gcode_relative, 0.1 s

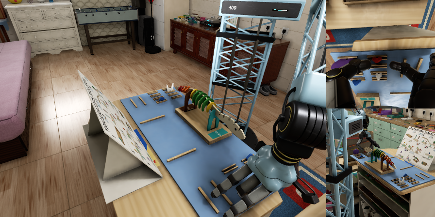R 836 211 829, -10 -11 -99, 76 -65 0, 44, tips 0 -35 158, 30 124 157, 0 32 160, -30 124 157. Base. Camera 1263 129 1348, -74 -38 -56, -46 89 -1

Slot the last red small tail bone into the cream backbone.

G91 G1 X0.0 Y0.0 Z0.0 A0.0 B0.0 C0.0 S44.3
